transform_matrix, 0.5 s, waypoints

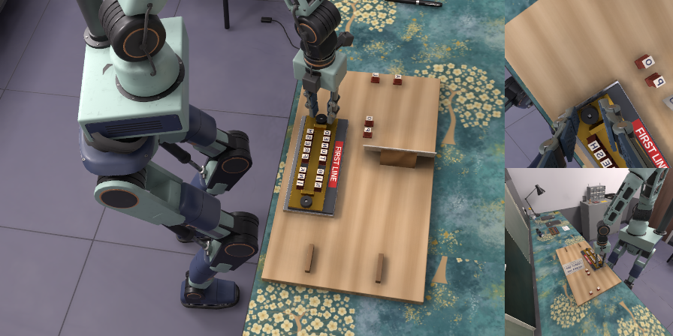R 391 -44 68, 1 1 -100, 85 -53 1, 32. Camera 319 -952 1270, -6 54 -84, 99 -5 -11
matrix: 0.532 0.847 0.012 0.391 0.847 -0.532 0.009 -0.044 0.014 0.005 -1.000 0.068; gripper: 0.032

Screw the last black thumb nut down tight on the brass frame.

matrix: 0.531 0.847 0.011 0.390 0.847 -0.531 0.009 -0.044 0.013 0.005 -1.000 0.077
